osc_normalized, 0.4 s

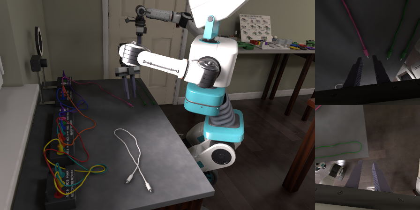R 539 -317 922, 0 -1 -100, 32 -95 1, 30. L 433 80 779, -26 22 -94, -63 -77 -1, 30. Base. Camera 22 1183 1370, 20 -86 -47, -96 -27 9

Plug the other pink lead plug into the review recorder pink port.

[0.000, 0.000, 0.000, 0.000, 0.000, 0.000, 0.54, 0.012, 0.009, -0.189, -0.004, 0.003, 0.213, 0.53, 0.000, 0.000, 0.000]
